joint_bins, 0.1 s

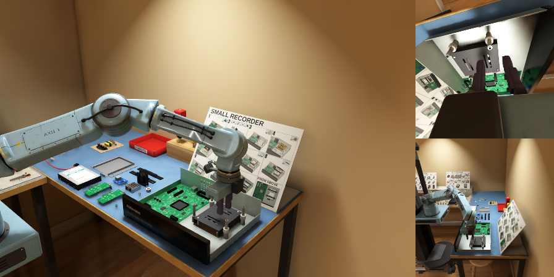R joints 25 68 -45 52 18 86 4, 577 -453 113, 0 0 -100, -100 0 0, 29. Torso joints 538. Base. Camera -117 -935 656, 72 58 -37, 63 -78 2

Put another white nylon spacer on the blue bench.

129 131 124 125 132 130 126 102 128 128 128 128
